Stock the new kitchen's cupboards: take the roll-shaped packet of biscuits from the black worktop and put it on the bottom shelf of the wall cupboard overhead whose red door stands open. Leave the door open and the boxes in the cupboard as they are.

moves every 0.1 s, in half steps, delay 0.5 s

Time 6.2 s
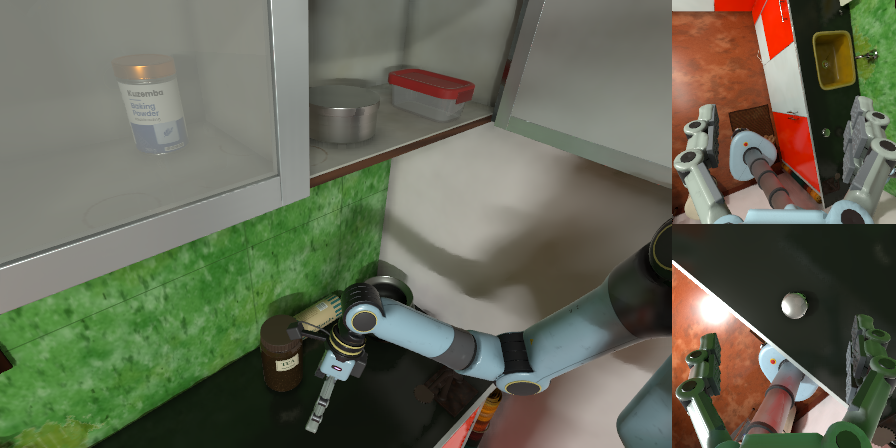C534 R495674351469593481518525595104e587649357 L529522160441580506459463584104e627523150

hold
R500498509500506500500
R498494521498516499500
R498490537496526498500
R495488551497534496497
R493486564497544496500
R493482574497552496496 L502498501
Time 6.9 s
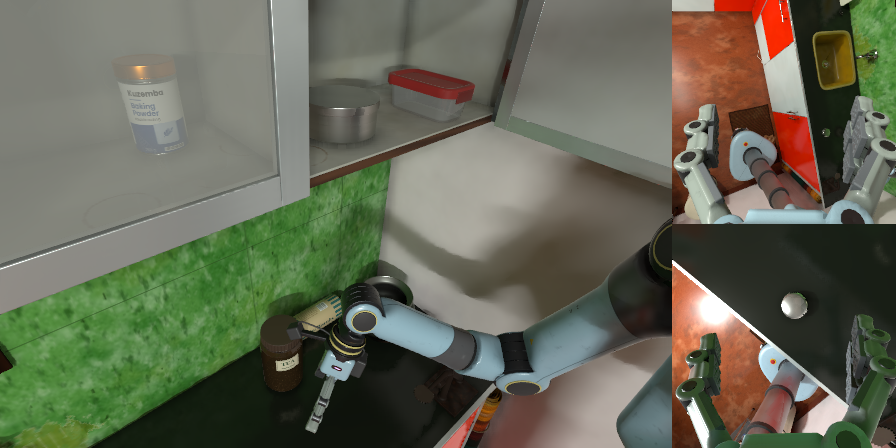C534 R495674352469593481518525595104e587649357 L529522160441580506459463584104e627523150

R493480583496558498500
R493478588495560497500
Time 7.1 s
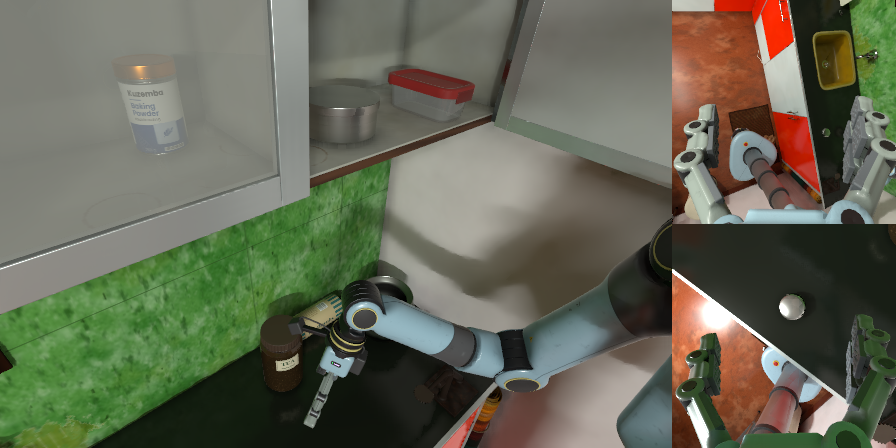C534 R495673354468593483525526593104e587648359 L529522160441580506459463584104e627523150

R495478589495562497500
R496478589495562497497
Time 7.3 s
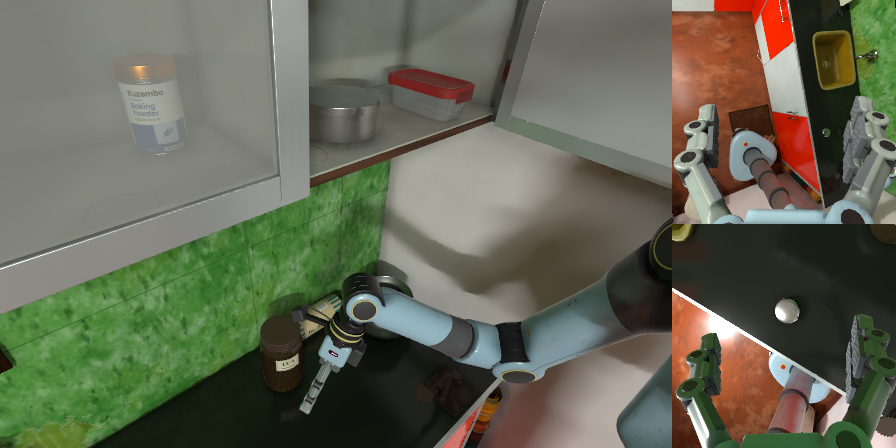C534 R494672360467593486538526589101e587647362 L529522160441580506459463584104e627523150

R496480589495562497500
R496478589496562498500
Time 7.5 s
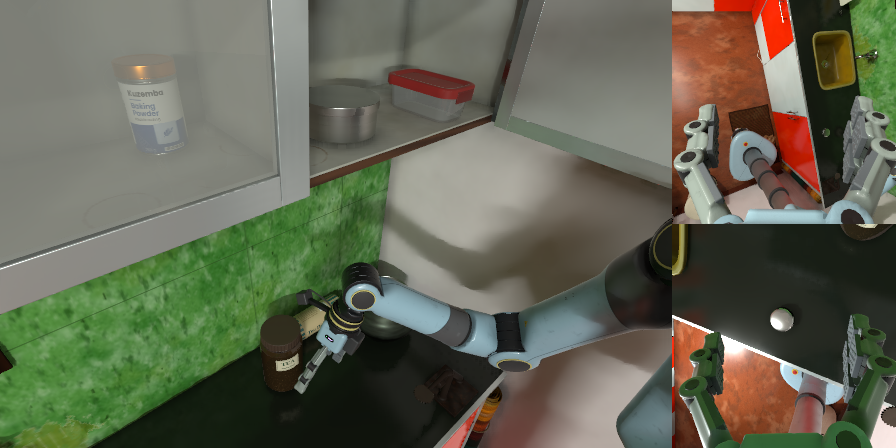C534 R494670368466594491555527579100e587646367 L529522160441580506459463584104e627523150

R499478589496562498500
R499476589496562498497
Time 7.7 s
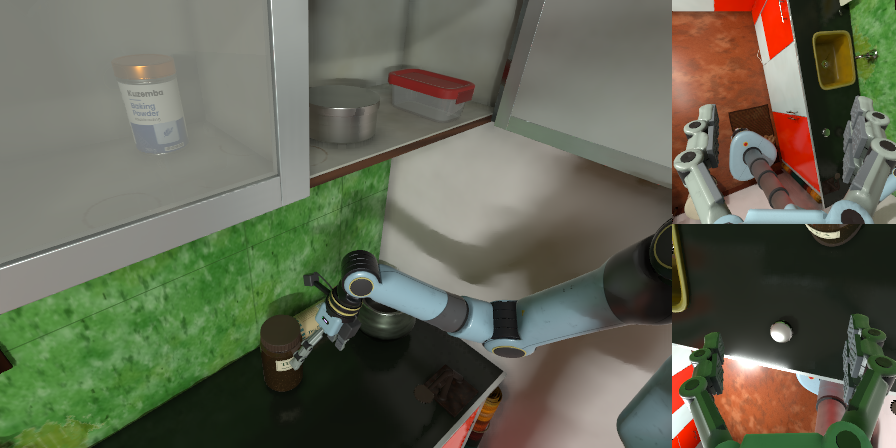C534 R493667377466594497571528565100e587643373 L529522160441580506459463584104e627523150

R499478589495562497500
R500478587494562499500
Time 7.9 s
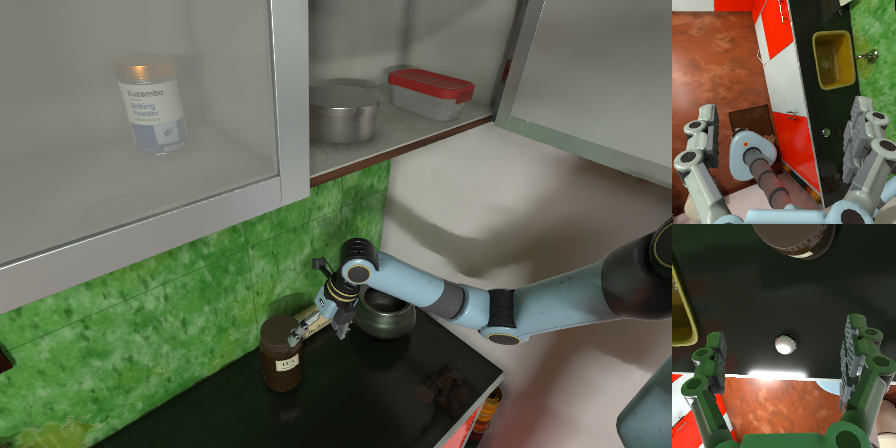C534 R492665386466594502584529547097e586640378 L529522160441580506459463584104e627523150

R502478588496562500500
R503476586496562500500
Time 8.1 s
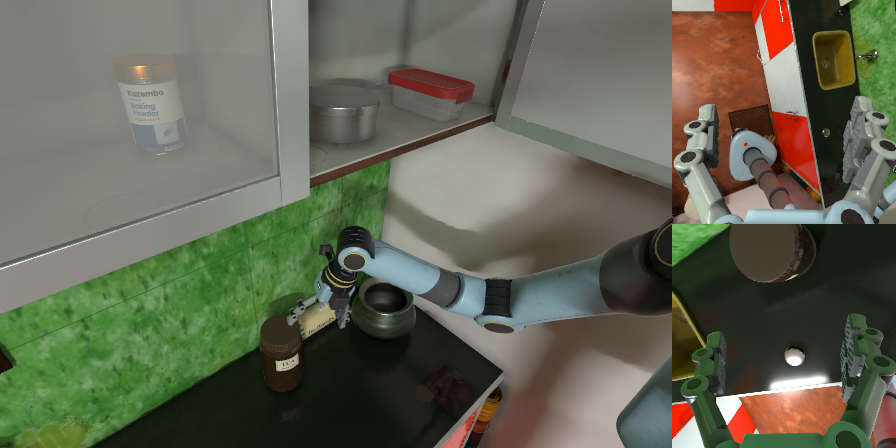C534 R492663396468594508592529526097e585637382 L529522160441580506459463584104e627523150

R504476582496560500500
R504478578496556500497
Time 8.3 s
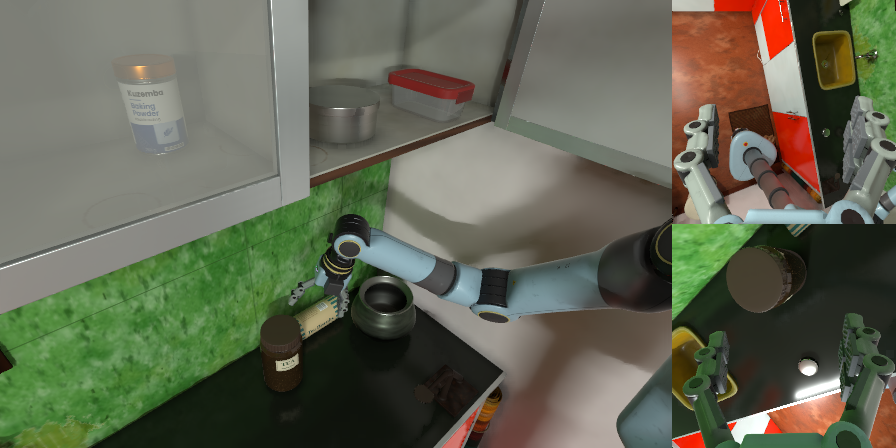C534 R492661405471595513596529505094e583634386 L529522160441580506459463584104e627523150

R505482567497550501500
R504484555497542501500
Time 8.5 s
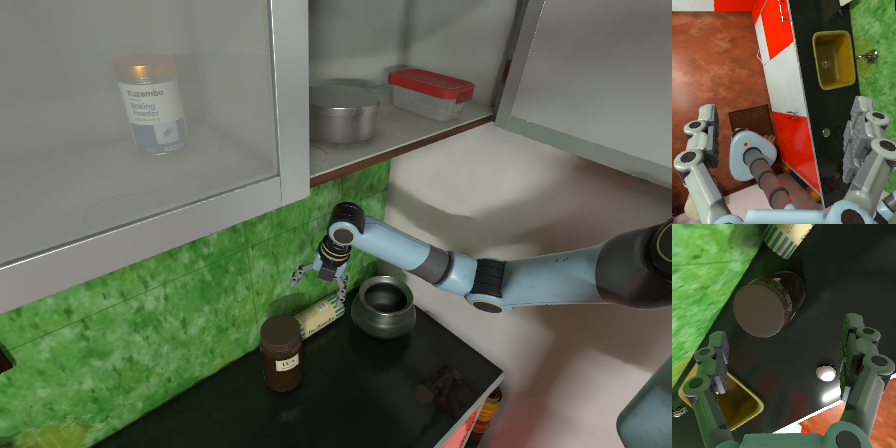C534 R492659414475595516594528482094e581630389 L529522160441580506459463584104e627523150

R505486545499534502500
R504488533499524502500
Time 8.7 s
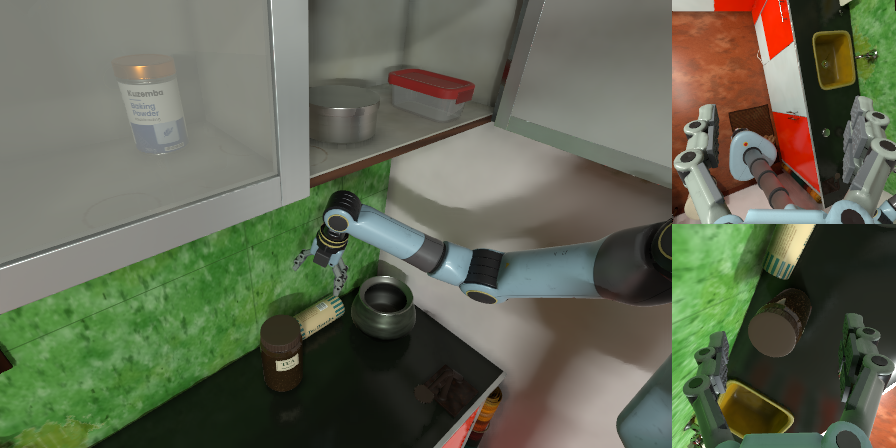C534 R492656423479596519588527461094e578626392 L529522160441580506459463584104e627523150

R502494519500516500500
hold
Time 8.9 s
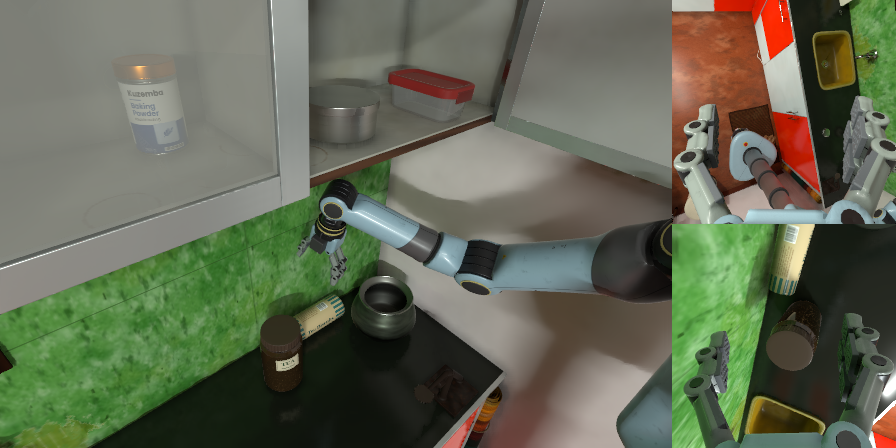C534 R493654431483596521579526444091e575622394 L529522160441580506459463584104e627523150

hold
hold
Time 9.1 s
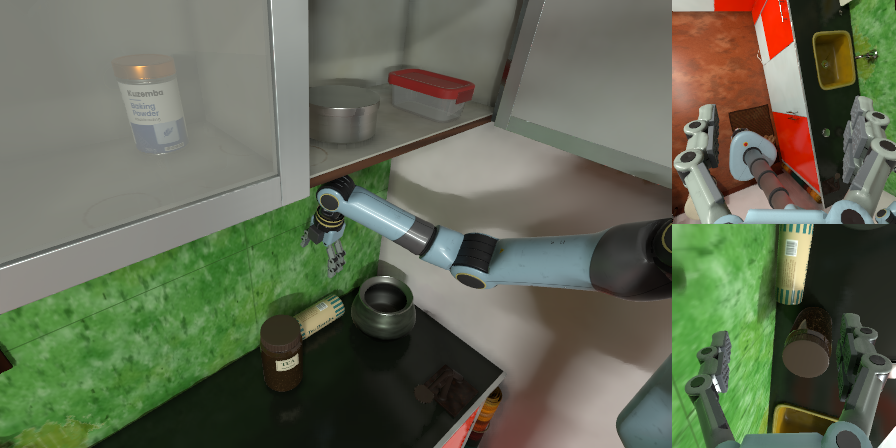C534 R493653436486596522570526433091e573619395 L529522160441580506459463584104e627523150

hold
R502502501 L500502500
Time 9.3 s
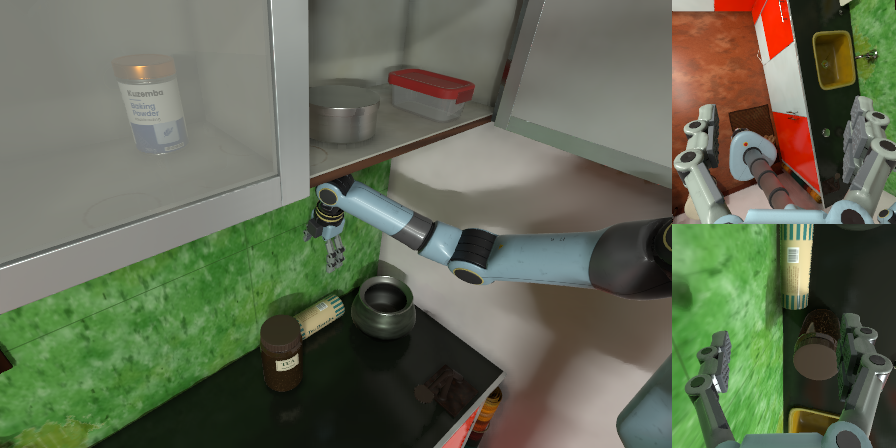C534 R493652439487596523564526428091e572617396 L529522160441580506459463584104e627523150

R502510501e504512502 L500510500e500510500
R500520500e504522502 L500520500e500522500
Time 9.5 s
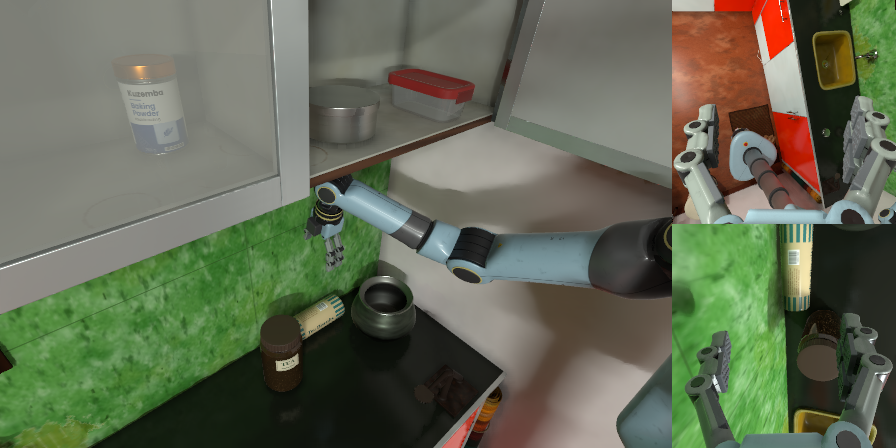C534 R493652440488596523563526426091e571617396 L529522160441580506459463584104e627523150

R501532498e502534501 L502530501e501532503
R500538500e502540501 L502540501e500540500
R500548500e502546501 L500550500e498550495
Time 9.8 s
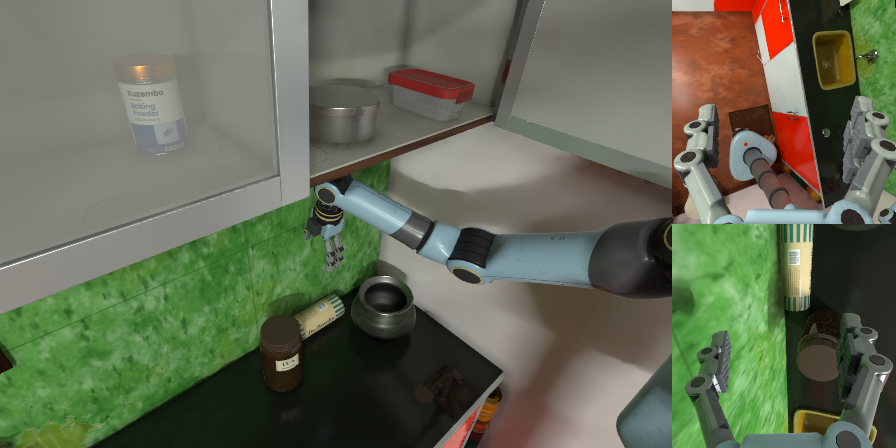C534 R493652440488596523563526427091e571617395 L529522160441580506459463584104e627523150

R500554500e503548499 L500554500e497556492
R500552500e503548499 L500552500e498554495
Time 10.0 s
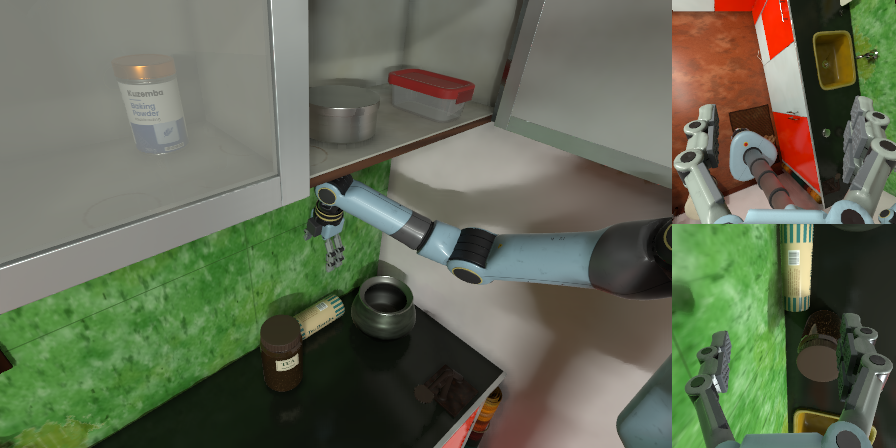C534 R493652440487596524563526427091e571617396 L529523160441580506459463584104e627523150

R500548500e502548501 L501548498e499550497
R500544500e502546501 L503544499e500546500
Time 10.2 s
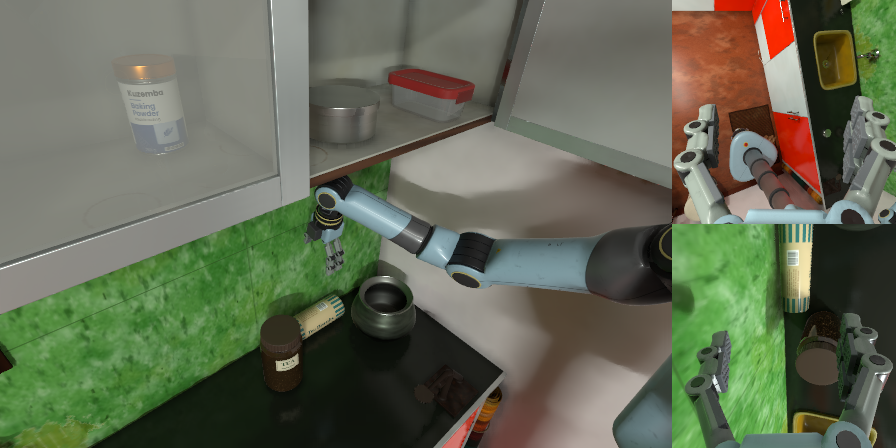C534 R493656440487596524563526427091e571621396 L529526160441580506459463584104e627527150

R500546500e502546501 L502544501e500544500
R500542500e502544501 L500542500e499542502
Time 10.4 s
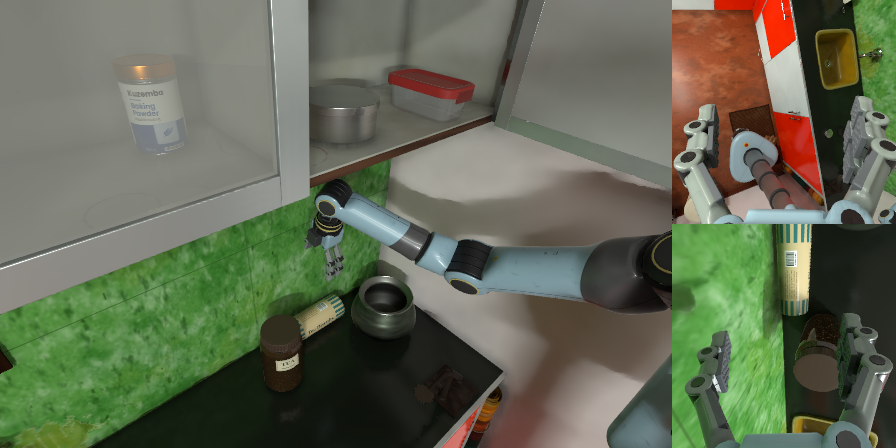C534 R493661440487596523563526427091e571625396 L529531160441580506459463584104e627532149

R500542500e502544501 L500544500e500542500
R500542500e502544501 L500544500e498546499
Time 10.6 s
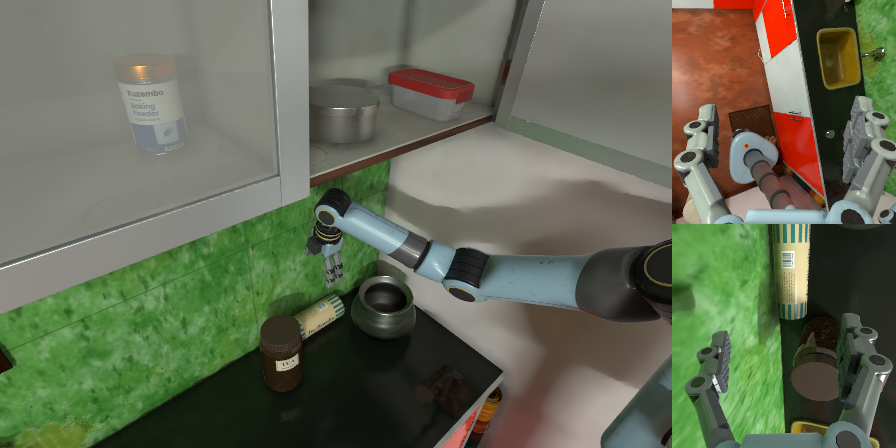C534 R493667440488596523563526427091e571630395 L529537160441580506459463584104e627538148

R500544500e502544501 L502544501e500544500
R500544500e502544501 L500542500e500544500
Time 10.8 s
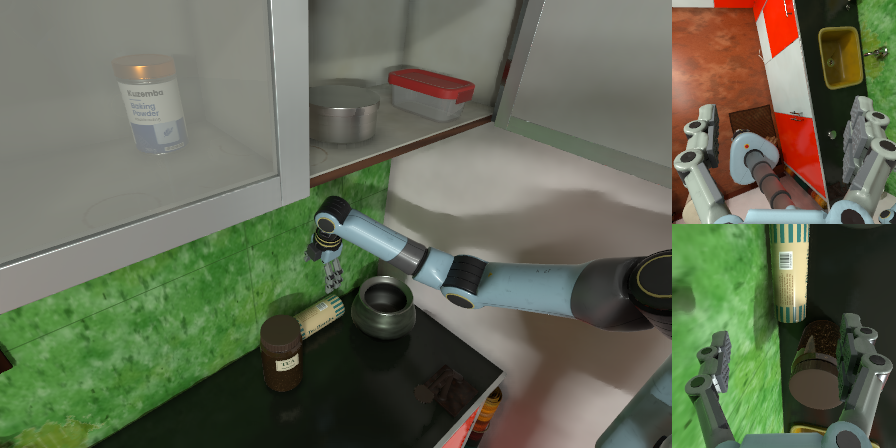C534 R493671440487596524563526427091e571635395 L529542160441580506459463584104e626543148

R502540501e502544501 L500540500e499540502
R502540501e504544502 L500542500e499542502
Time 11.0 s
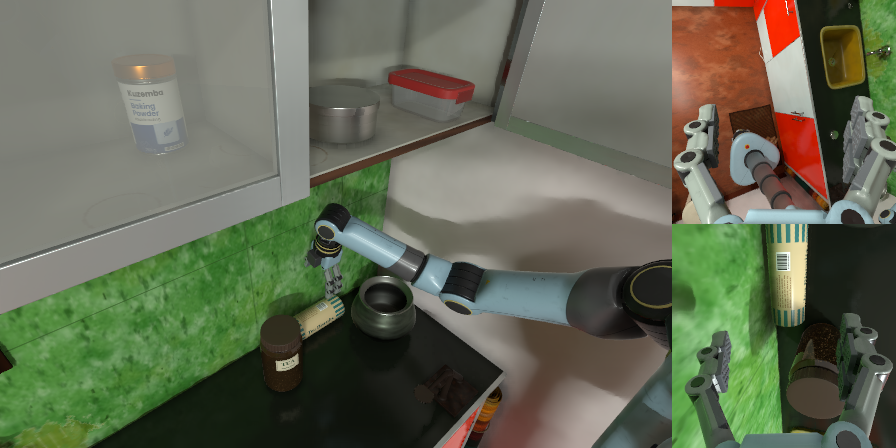C534 R493676440487596523563526427091e571640395 L529546160441580506459463584104e626547148

R500542500e501546503 L503542499e499544502
R501546498e502548501 L503544499e500546500
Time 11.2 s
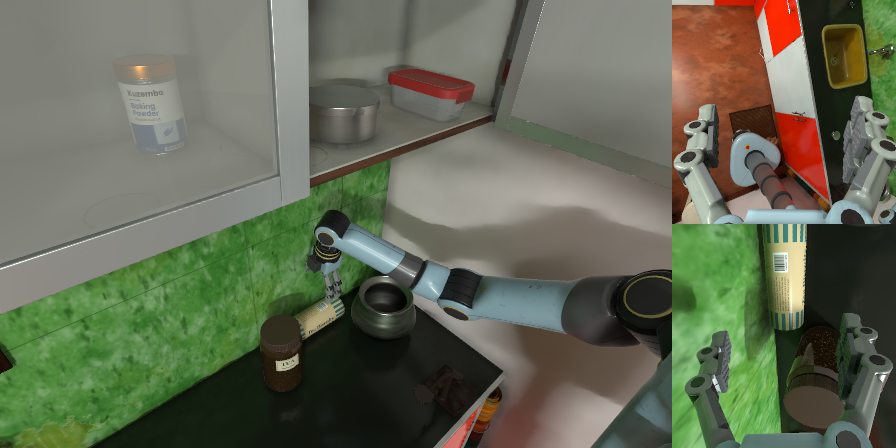C534 R493681440487596524563526427091e571644395 L529551160441580506459463584104e626552148

R500546500e502546501 L500544500e498546499
R500544500e502544501 L500544500e498546499
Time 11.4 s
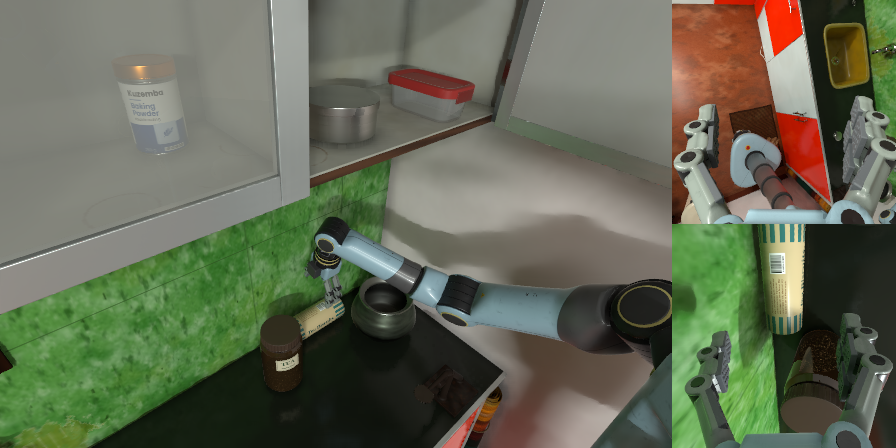C534 R493685440487596524563526427091e571649395 L529555160441580506459463584104e626556148

R500540500e501544503 L500542500e499542502
R500542500e501546503 L502544501e499544502
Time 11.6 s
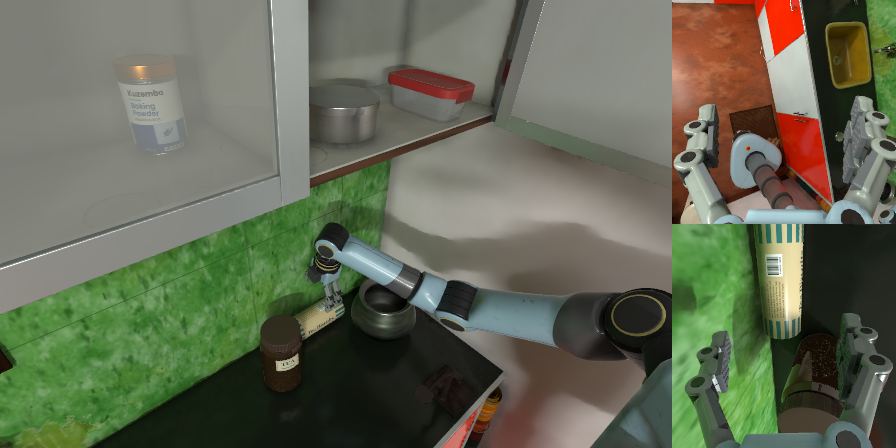C534 R493689440487596524563526427091e571653396 L528560160441580506459463584104e626561148

R502540501e501546503 L502542501e499542502
R500534500e500542504 L502534501e501536507
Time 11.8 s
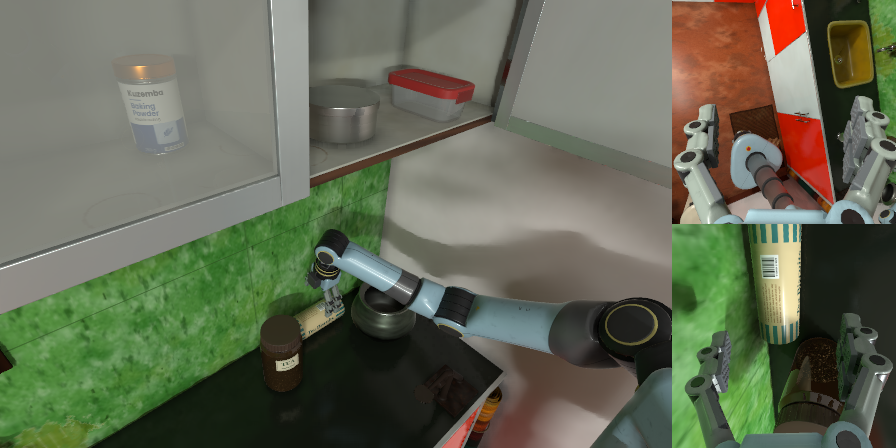C534 R493694440487596523563526427091e571658396 L529564160441580506459463584104e626566148

R500524500e500534504 L501524498e502524510
R500514500 L501514498e502514505
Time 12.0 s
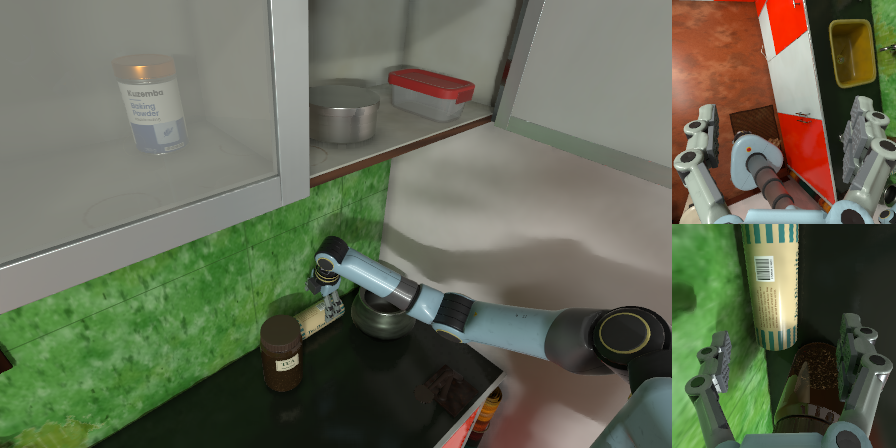C534 R493699440487596523563526427091e572663396 L528569160441580506459463584104e626570148

R502504501
hold
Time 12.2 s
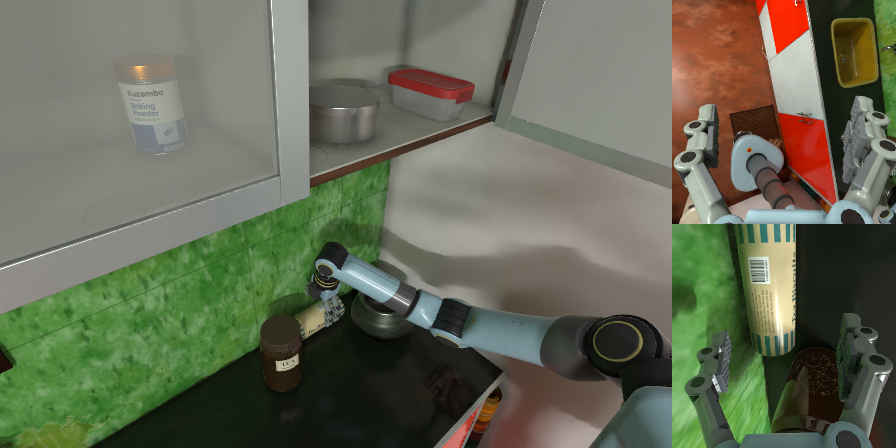C534 R493703440487596523563526427091e571668396 L528573160441580506459463584104e626575148

L502500501
hold
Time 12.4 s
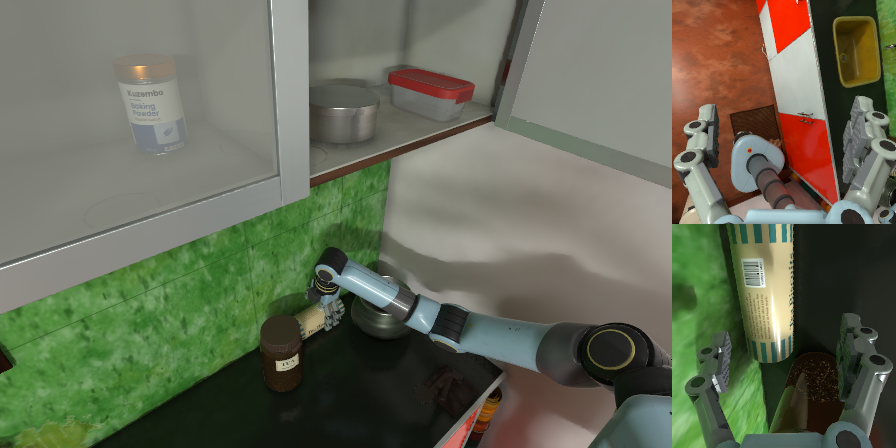C534 R493707440487596524563526427091e571672396 L529577160441580506459463584104e626579149

hold
R499512506
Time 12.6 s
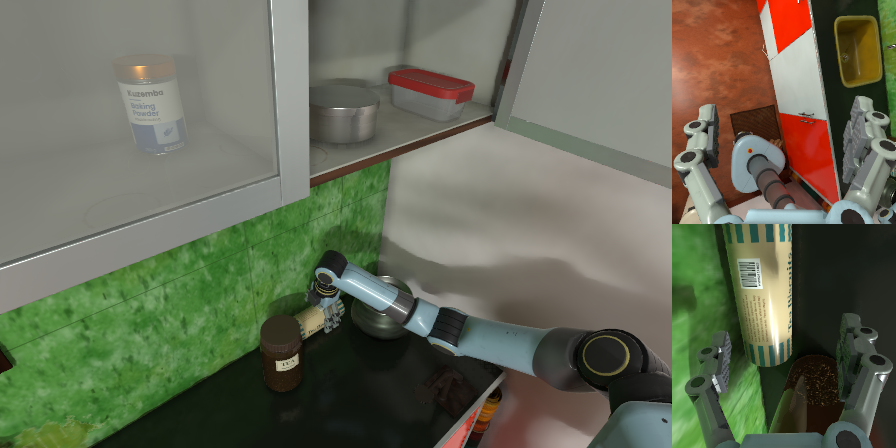C534 R493709440487596523563526427091e571675397 L529579160441580506459463584104e626581150

R498524513
R497532519
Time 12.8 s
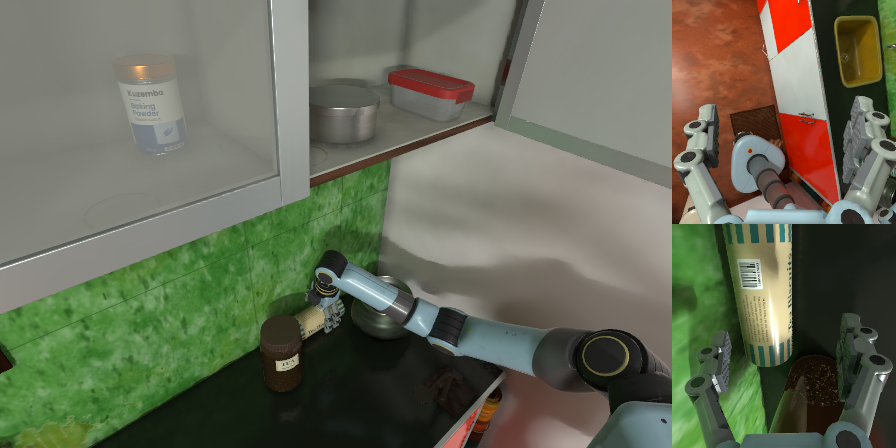C534 R493708440487596524563526427091e571675397 L529579160441580506459463584104e626581150

R496536522499502502500 L500500500
R497538521
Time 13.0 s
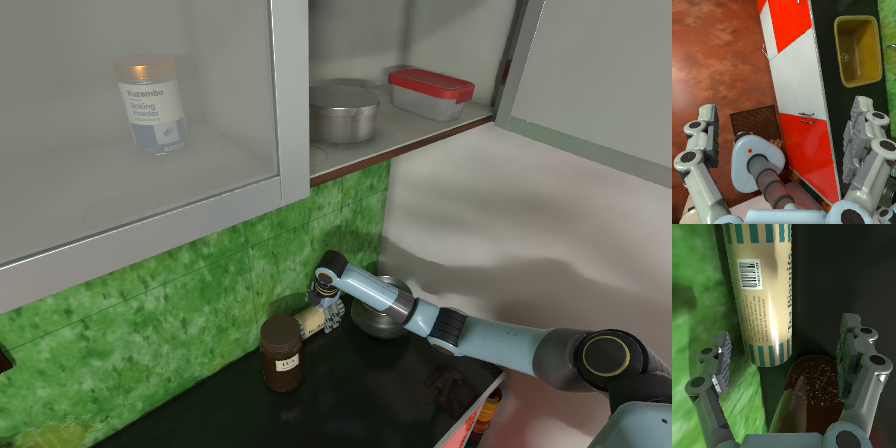C534 R493709440487596524563526427091e571675397 L529579160441580506459463584104e626581150

R498538517
R500534513502500501500
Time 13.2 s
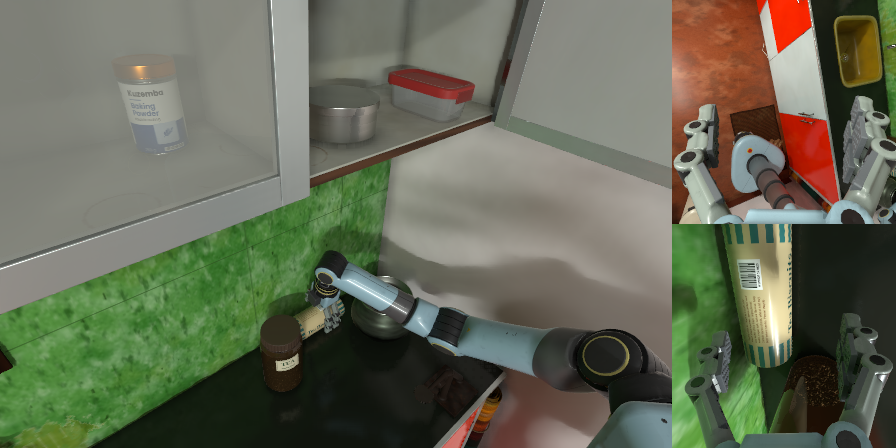C534 R493709440487596524563526427091e571675397 L529579160441580506459463584104e626581150

R500528509
R502522505
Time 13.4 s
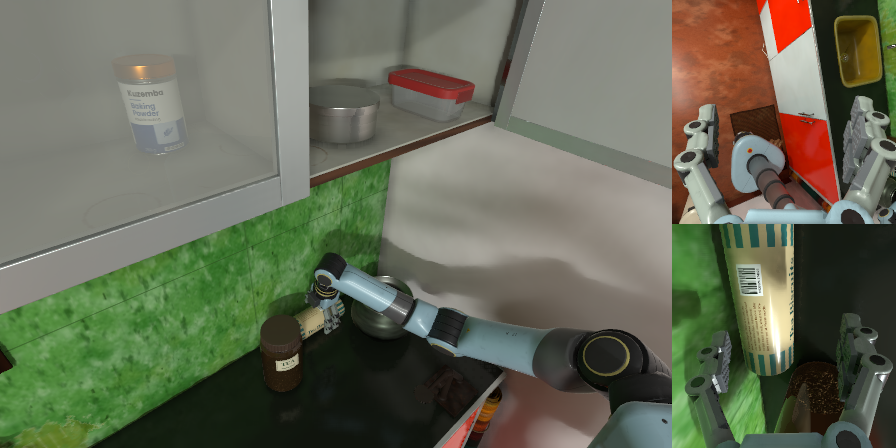C534 R493713442488596523563526427091e571674396 L529579160441580506459463584104e626581150

R500516504
R503510499
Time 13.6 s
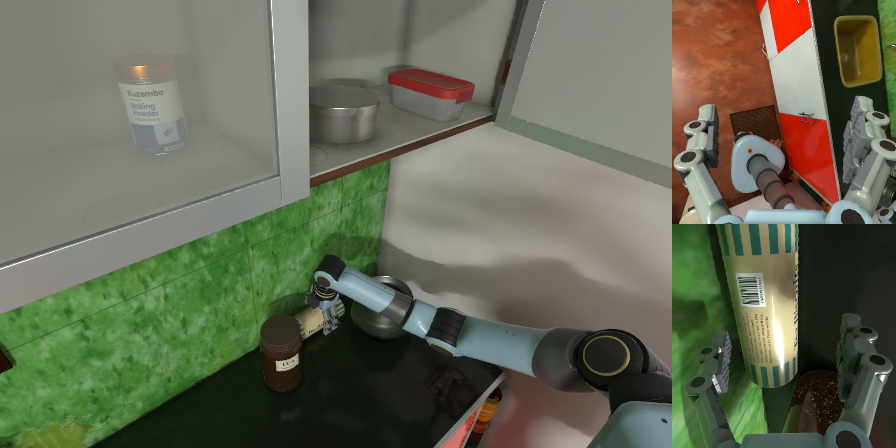C534 R493717444487597523562526426091e570674396 L529579160441580506459463584104e626581150

R505502494
R511502487
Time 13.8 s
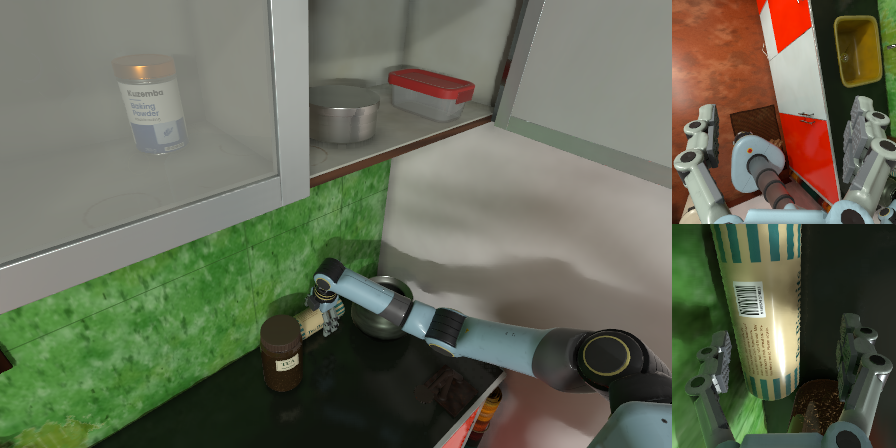C534 R493721446487596523562526426091e570674396 L529579160441580506459463584104e626581150

R514504485
R518506482
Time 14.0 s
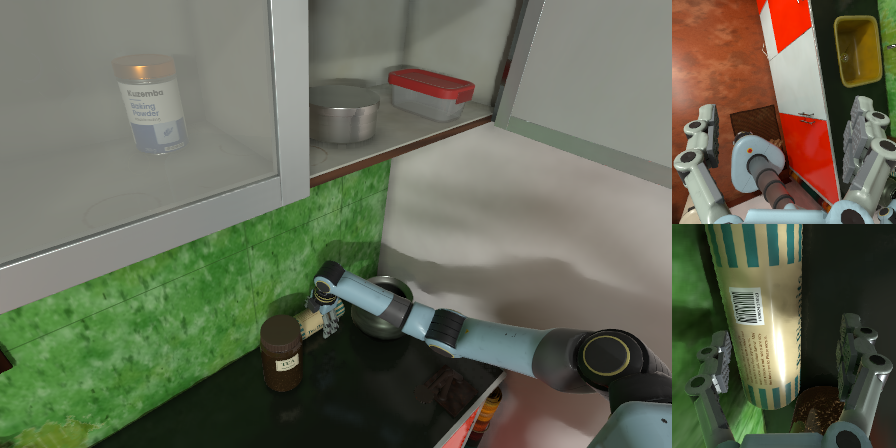C534 R493723446487596523562526426091e570675395 L529579160441580506459463584104e626581150

R518508482
R514510485
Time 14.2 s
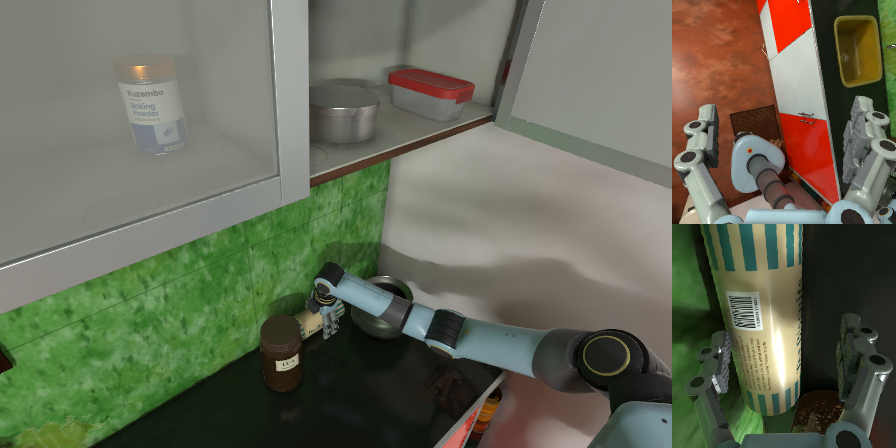C534 R493724447487596524562526426091e570675395 L529579160441580506459463584104e626581150

R512512488
hold
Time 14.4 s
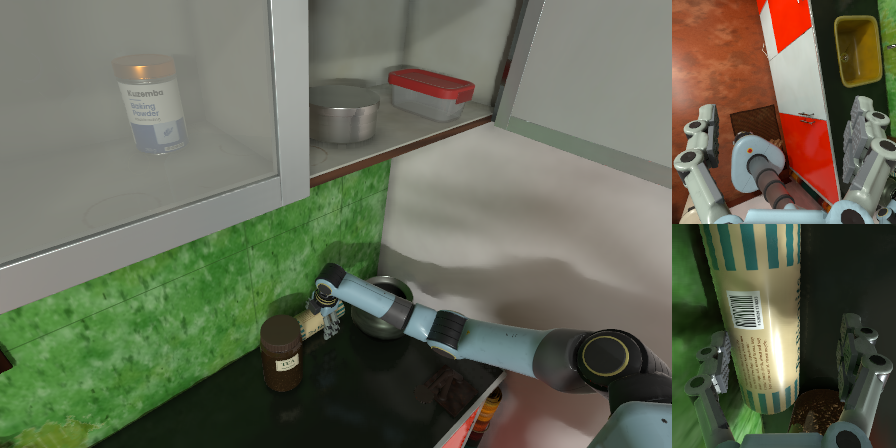C534 R494724446487596524562527426092e572676396 L529579160441580506459463584104e626581150

hold
hold
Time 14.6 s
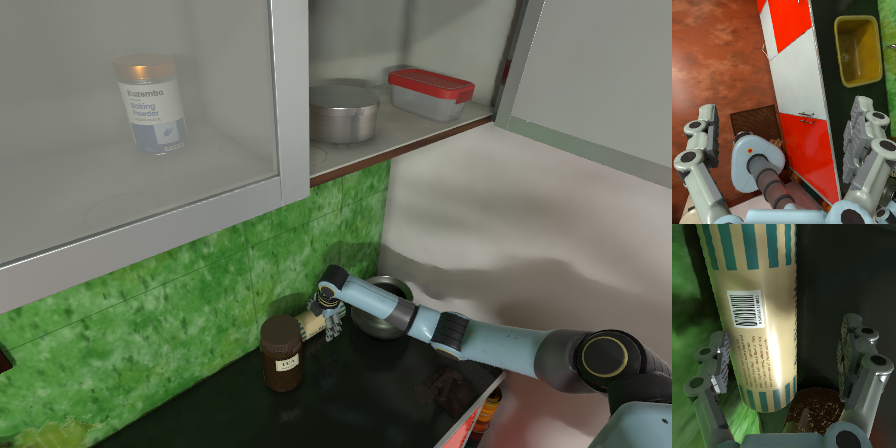C534 R495723444486596525562528426092e574678396 L529579160441580506459463584104e626581150

R507510495
R509506491
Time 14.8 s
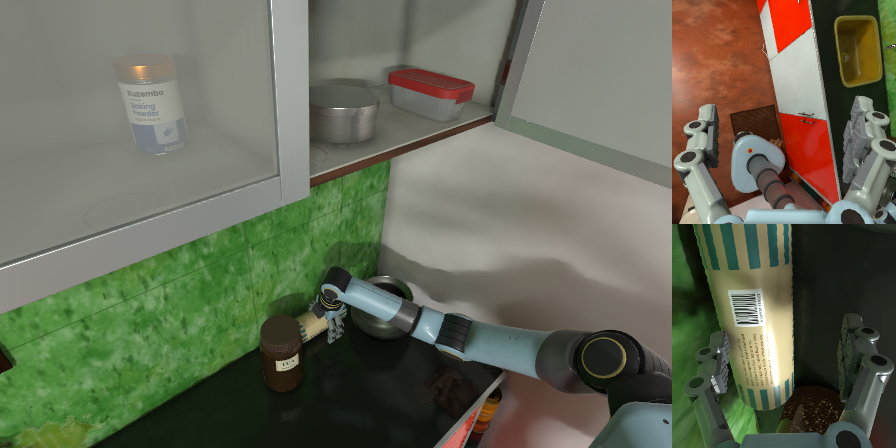C534 R496723442485596525561529427092e576679396 L529579160441580506459463584104e626581150

R513504486
R515502483
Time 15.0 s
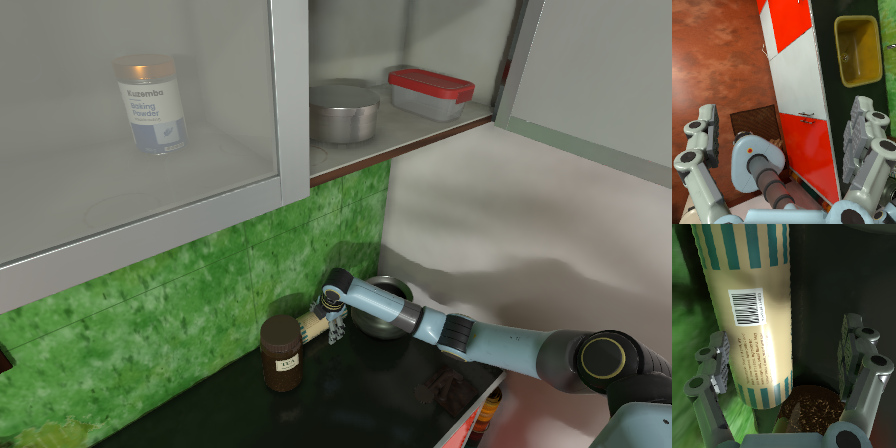C534 R497723442485596525561529427093e578680397 L529579160441580506459463584104e626581150

R519502480
R517502484
